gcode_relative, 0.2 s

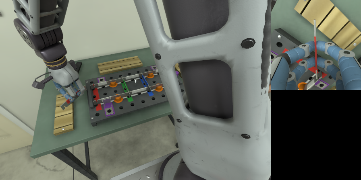R 695 277 73, 0 1 -100, 77 64 1, 0, tips 18 -6 145, 18 6 145, -18 6 145, -18 -6 145. Camera 300 162 461, 64 -23 -73, -34 -94 0

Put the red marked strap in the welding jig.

G91 G1 X7.8 Y-25.8 Z7.4 A-0.4 B-0.2 C16.0 S0.2
